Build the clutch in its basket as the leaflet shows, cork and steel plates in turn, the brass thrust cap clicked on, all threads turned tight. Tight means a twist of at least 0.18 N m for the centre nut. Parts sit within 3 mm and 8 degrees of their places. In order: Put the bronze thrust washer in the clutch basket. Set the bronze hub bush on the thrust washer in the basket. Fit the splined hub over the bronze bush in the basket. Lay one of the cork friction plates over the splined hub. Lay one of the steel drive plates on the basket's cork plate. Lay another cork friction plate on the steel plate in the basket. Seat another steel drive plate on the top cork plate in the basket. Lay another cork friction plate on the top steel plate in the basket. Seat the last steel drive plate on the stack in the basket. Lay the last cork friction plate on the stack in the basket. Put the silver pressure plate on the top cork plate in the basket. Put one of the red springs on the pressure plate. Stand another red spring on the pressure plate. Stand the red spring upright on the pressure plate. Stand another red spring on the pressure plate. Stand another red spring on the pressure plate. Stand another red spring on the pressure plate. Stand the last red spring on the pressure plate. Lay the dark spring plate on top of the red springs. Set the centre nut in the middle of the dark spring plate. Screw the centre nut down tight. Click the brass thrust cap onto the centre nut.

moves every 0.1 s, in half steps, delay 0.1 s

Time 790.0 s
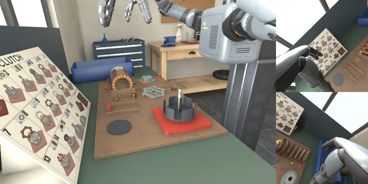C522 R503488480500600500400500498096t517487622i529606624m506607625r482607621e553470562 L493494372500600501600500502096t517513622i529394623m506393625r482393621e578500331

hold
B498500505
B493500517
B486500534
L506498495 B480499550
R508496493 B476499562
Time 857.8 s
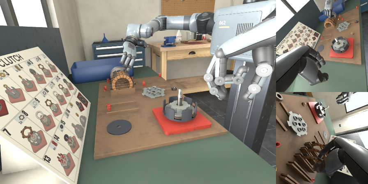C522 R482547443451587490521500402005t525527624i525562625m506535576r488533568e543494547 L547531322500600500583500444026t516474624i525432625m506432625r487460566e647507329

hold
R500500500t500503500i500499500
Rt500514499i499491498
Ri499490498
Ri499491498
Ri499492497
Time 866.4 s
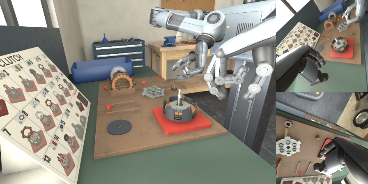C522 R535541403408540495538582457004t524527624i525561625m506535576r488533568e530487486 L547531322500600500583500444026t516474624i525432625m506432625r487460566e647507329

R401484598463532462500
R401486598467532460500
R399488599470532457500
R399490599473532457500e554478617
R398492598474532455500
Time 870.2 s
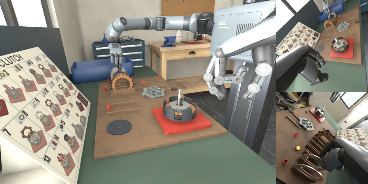C522 R471550466488599497521500402000t525542623i524555623m506535576r488533568e539494542 L547530322500600500583500444026t516474624i525432625m506432625r487460566e647507329

R530452503
R544430505
R552424507
R558424496502496504500
R561430479506490512500
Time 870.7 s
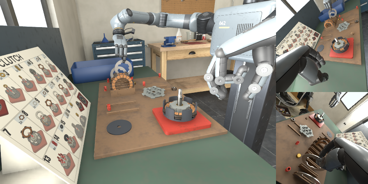C522 R479537467488599497521500402000t525543622i524555623m506535576r488533568e544488548 L547530322500600500583500444026t516474624i525432625m506432625r487460566e647507329

R565452444511482526500
R568476414515476537500e494484491
R568492394517470541500e476490472
R568496388519468542500
R568500388522466544500
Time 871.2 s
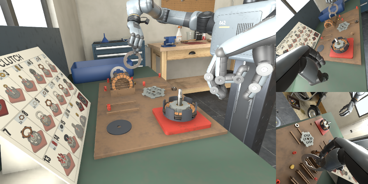C522 R496526450463593503536517408000t525543622i524556623m506535576r488533568e545483547 L547530322500600500583500444026t516474624i525432625m506432625r487460566e647506329

R568504388523466543500
R568506388524466541500e446500393
R568508388527466541500e452494375
R568510388531466539500e461492363
R565514388532466537500e477486352
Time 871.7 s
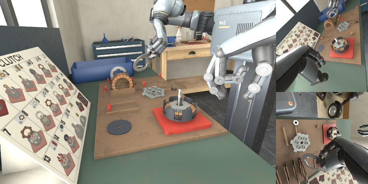C522 R513526420429570504548553430000t525543622i524556623m506535576r488533568e532483522 L547530322500600499583500444026t516474624i525432625m506432625r487460566e647506329

R564516390533466535500
R565520391536466532500
R565522391538466529500
R562524392539466527500
R560524395538468526500
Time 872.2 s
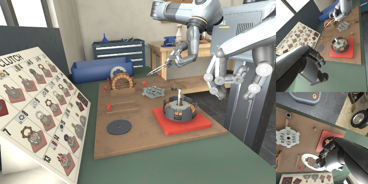C522 R530530390410544497542585469000t525543622i524556623m506535576r488533568e533480480 L547530322500600499583500444026t516474624i525432625m506432625r487460566e647506329

R558528401537470523500
R545540424529476517500
R530554450520484510500e552522434
R511556478509492504500e528520466
R501548496502496501500
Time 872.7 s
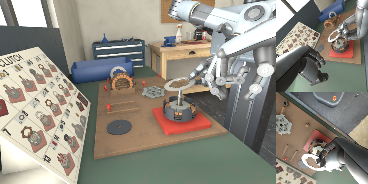C522 R544540367405528486527596505000t525543622i524556623m506535576r488533568e551482450 L547531321500600500583500444026t516474624i525432625m506432625r487460566e647506329

R497530500
R499510502
hold
hold
hold
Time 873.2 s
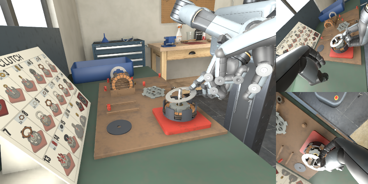C522 R544546366405527484527596506000t525543622i524556623m506535576r488533568e552485448 L547530322500600500583500444026t516474624i525432625m506432625r487460566e647507329

hold
R499500502
R498500503
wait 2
R500500500
hold
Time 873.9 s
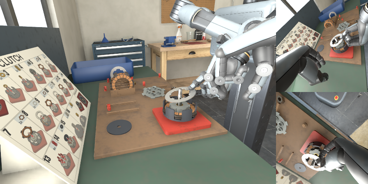C522 R543547367405528484527596506000t525543622i524556623m506535576r488533568e552485448 L547530322500600500583500444026t516474624i525432625m506432625r487460566e647507329

R500504500
R499514502503500500500
R499522502504498498500
R500524503
R500524503
R502522501
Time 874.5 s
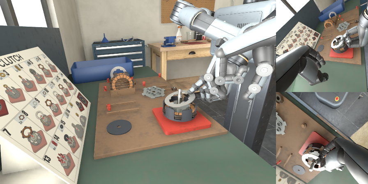C522 R543551367406529484528596508000t525543622i524556623m506535576r488533568e552487448 L547531322500600500583500444026t516474624i525432625m506432625r487460566e647507329

R500516500
R500508500
hold
hold
Rt500490502i501506500
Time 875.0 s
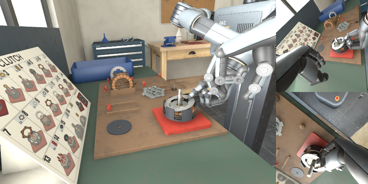C522 R543554367406529484528596508000t525543622i524556623m506535576r488533568e552489447 L547530322500600500583500444026t516474624i525432625m506432625r487460566e647507329

Rt502483501
Rt504485501i501506500
Rt501483500i501506499
Rt498494501i500502500
Rt497499501i500499500
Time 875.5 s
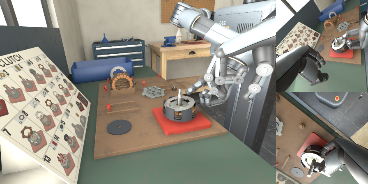C522 R543554367406529484528596508008t527525624i525564622m506535576r488533568e552489448 L547530322500600500583500444026t516474624i525432625m506432625r487460566e647507329

Ri500498500
hold
Rt500502500
hold
hold
R543500510
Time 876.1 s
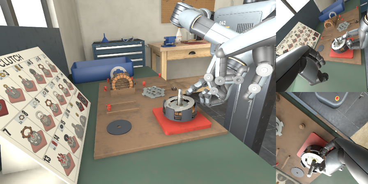C522 R543554367406529484528596508005t525527624i525562622m506535576r488533568e552489448 L547530322500600500583500444026t516474624i525432625m506432625r487460566e647507329

R584494519
R580464523497504498500
R544434528490508497500i500499501
R490440543478516493500i500498501
R444462560466524489500e432478579
